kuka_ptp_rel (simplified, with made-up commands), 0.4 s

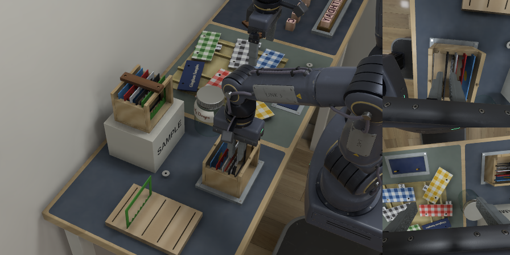R joints -49 24 -8 83 -12 87 43, 377 4 254, 0 0 -100, 0 100 0, 110. L joints 62 1 65 121 -24 62 -75, 332 251 114, 0 -1 -100, 100 0 0, 12. Torso joints 522. Base. Camera 54 1018 1027, 33 -62 -71, -89 -46 0

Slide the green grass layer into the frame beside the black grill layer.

R: PTP_REL {A1 0.05, A2 0.06, A3 -0.01, A4 0.11, A5 0.01, A6 -0.17, A7 -0.03}
L: PTP_REL {A1 4.42, A2 6.90, A3 1.82, A4 -11.83, A5 -5.65, A6 8.04, A7 -4.04}
SET_torso({t1 1.0})
